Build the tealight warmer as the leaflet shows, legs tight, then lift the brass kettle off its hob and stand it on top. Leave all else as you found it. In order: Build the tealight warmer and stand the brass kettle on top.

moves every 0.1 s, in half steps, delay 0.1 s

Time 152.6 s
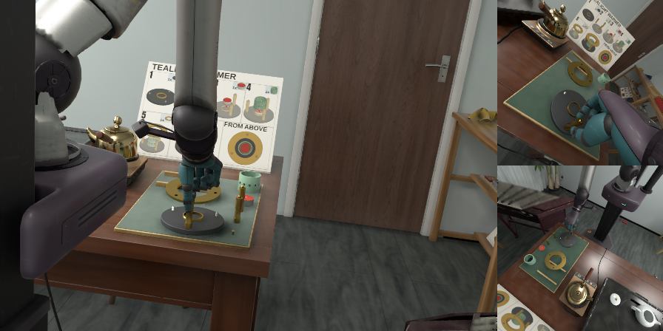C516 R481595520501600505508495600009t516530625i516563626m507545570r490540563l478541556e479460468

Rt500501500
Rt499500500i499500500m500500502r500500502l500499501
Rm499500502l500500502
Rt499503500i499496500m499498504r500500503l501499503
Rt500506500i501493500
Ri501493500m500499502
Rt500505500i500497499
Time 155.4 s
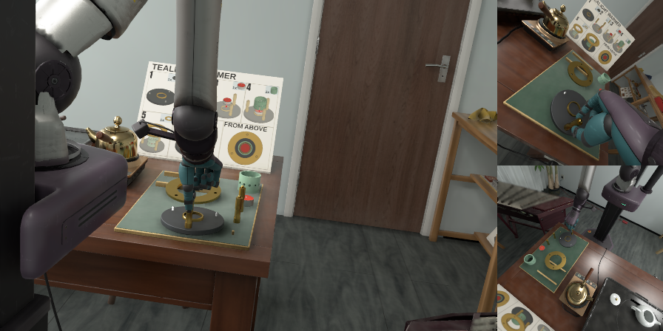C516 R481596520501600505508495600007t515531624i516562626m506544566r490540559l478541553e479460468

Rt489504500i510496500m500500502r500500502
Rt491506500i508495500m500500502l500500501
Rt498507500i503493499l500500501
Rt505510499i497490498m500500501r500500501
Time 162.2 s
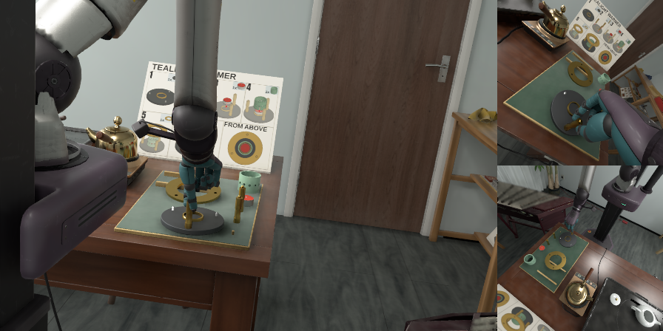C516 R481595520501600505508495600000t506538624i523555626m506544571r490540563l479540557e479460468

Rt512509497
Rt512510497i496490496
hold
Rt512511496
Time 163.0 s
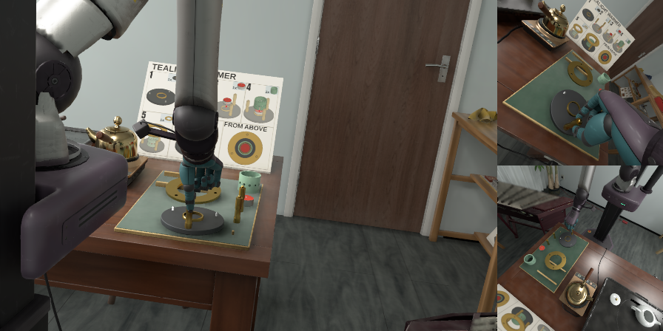C516 R481595520501600505508495600005t515533624i516561626m506544571r490540563l479540557e479460467

Rt495498500i505501500
Rt490502500i510498500
Rt488506500i511495500
Rt493507500i507494500
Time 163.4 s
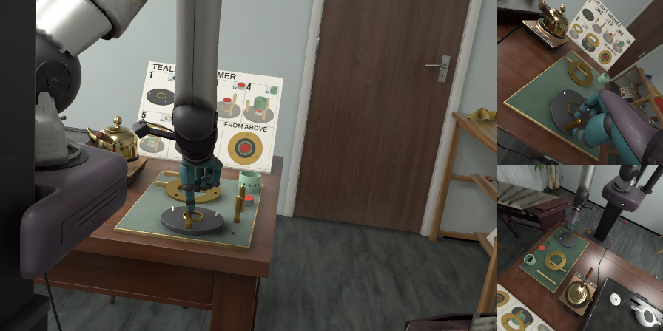C516 R481595520501600505508495600007t508531624i523561626m506544571r490540563l479540557e479460468

Rt500509500i500492499
Rt507511498i495489497
Rt510512498i494488496
Rt511507499i496492498
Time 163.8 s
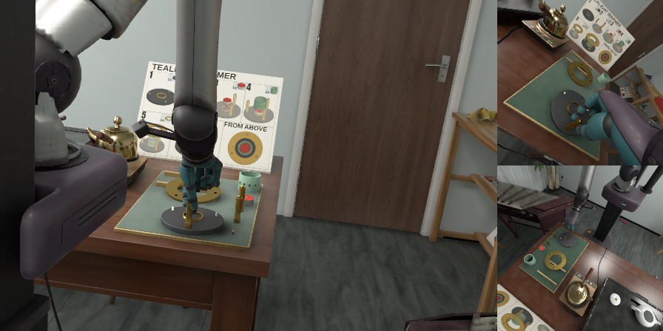C516 R481596520501600505508495600000t505539624i525554626m506544571r490540563l479540557e479460468

Ri497492497
Rt511507498i497492497
Rt511508497i496491496
Rt512508497i496491496
Rt513509497i496491496
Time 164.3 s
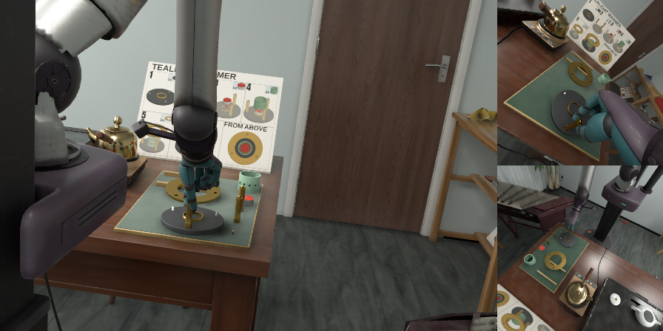C516 R481596520501600505508495600000t505538624i522555626m506544571r490540563l479540557e479460468

Rt513510497
Ri498490496
Rt509513496
Rt501509496i499492497
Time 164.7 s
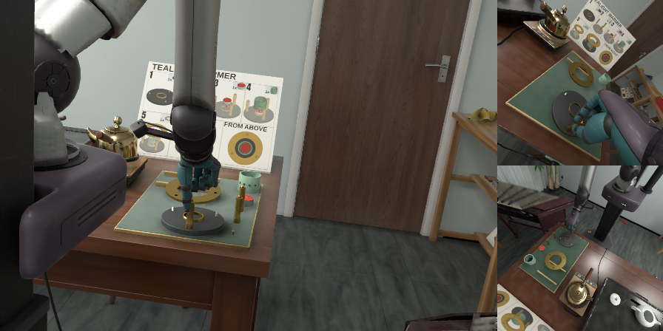C516 R480596520501600504508496600000t517537624i518555625m506544571r490540563l479540557e479460468

Rt498498499i499502500
Rt496489501i498510501
hold
hold
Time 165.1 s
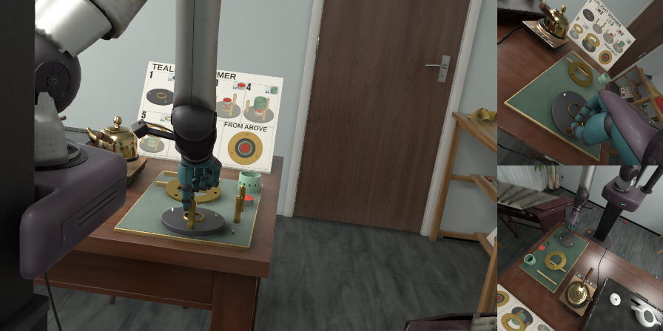C516 R481596520501600504508495600002t518534623i516559625m506544571r490540563l479540557e479460468

hold
Rt498499500i500501500
Rt500501500
Rt500500501m500500501r500500501
Rt500500501i500501500m500499503r500500502l500500502
Rr500500502
Rt499498500i499503500m500500502r500500502
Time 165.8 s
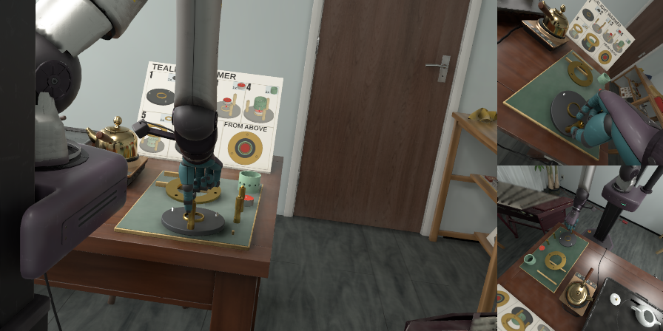C516 R481595520501600505508495600008t516530624i515563626m506544572r490540564l479540557e479460468

R504498496l500499501
R507498493i500502500r500500501
hold
R504500496
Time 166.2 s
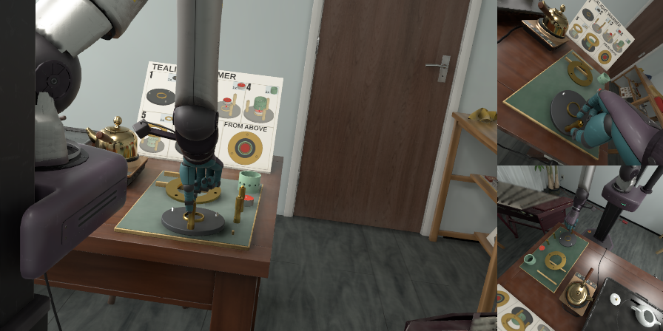C516 R481595520501600505508495600011t515528625i515565626m506544574r490540566l478539559e479460467

R503500497
R501500499499500499500
hold
hold
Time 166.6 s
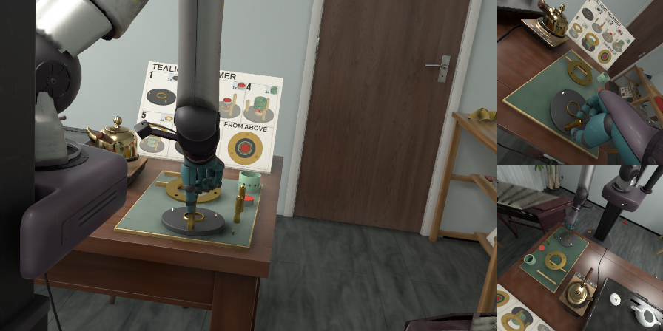C516 R482596519501600504508496600011t515528625i515565626m506544574r490540566l478539559e480460467

R500498497500500500500
hold
hold
Rt500506500i500494500
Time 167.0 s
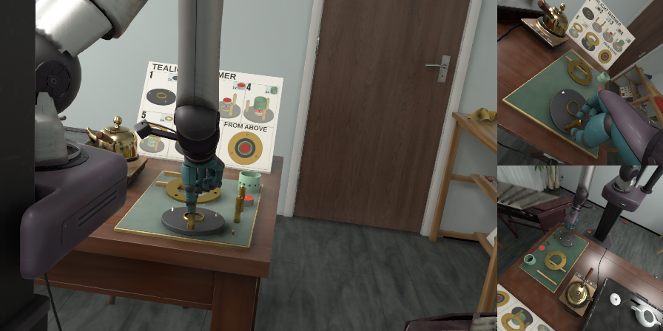C516 R482595519502600504508496600011t515528625i515565626m506544574r490540566l478539559e479460467

hold
Rt500506500i500494500
Rt500505500i500495500
Rt500502499i500496499
